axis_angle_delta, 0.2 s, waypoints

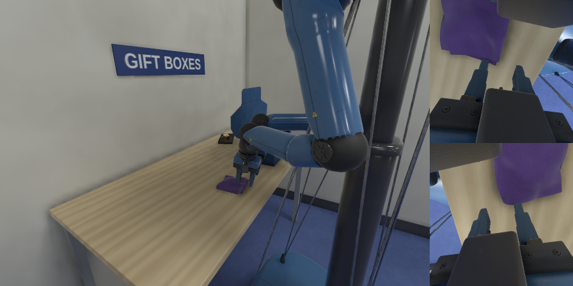R 285 -17 67, 12 8 -99, 98 18 13, 42. L 265 87 68, 17 -19 -97, -97 -18 -13, 42. Base. Camera -65 743 471, 56 -77 -31, -82 -57 -4

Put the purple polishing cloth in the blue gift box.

right position: -0.1 -0.1 0.6; rotation: -0.29 0.96 -0.05 1.4; gripper: 4.5
left position: -0.1 0.1 0.5; rotation: -0.18 0.98 -0.01 1.4; gripper: 4.5
base: 0.0 0.0 0.0
